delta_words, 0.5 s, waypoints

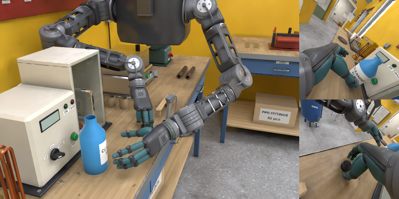R -20 489 889, 0 100 1, 24 1 -97, 56, tips 15 12 124, 24 83 125, 6 83 125, -10 40 66. L -85 425 650, -96 26 8, 9 0 100, 96, tips 15 12 123, 21 -106 124, 4 -106 125, -13 -107 122. Base. Camera 1373, 0 40 92, 100 1 0

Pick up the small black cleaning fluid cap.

R down 9 tipaway 0 close 16t500507500i500490500m500490500r499500501 L right 0
